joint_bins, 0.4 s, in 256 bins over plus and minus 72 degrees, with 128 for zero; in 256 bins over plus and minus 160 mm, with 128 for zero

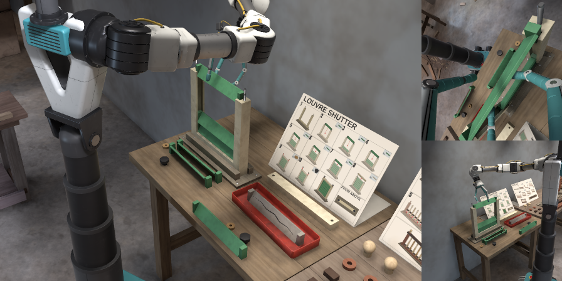R joints 76 29 -75 72 106 -105 70, 558 -135 335, -48 23 -85, 77 -35 -53, 77, tips 0 -40 200, 42 23 199, -41 23 199. Torso joints 514. Base. Camera -870 -965 1206, 71 42 -56, 52 -86 0

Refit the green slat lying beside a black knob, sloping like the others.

127 131 128 136 127 130 132 185 128 110 128 137 134 129 116 136 128 128 128 128 128
